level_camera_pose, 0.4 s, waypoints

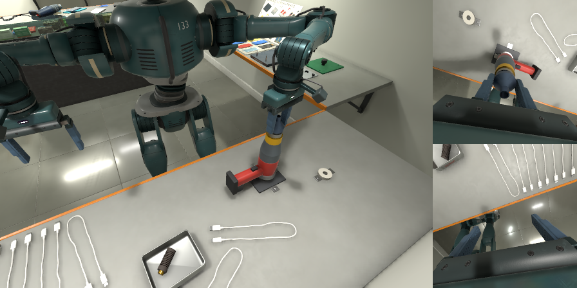R -405 374 369, 0 100 0, -93 0 -37, 110. L 172 395 488, 0 100 1, -80 1 -60, 45. Base. Camera 642, -1 69 72, 100 1 0
R399593342500600500407500463110 L543599372500600501420501440045 B500500500

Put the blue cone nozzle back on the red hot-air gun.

L543600372500600501420501440034
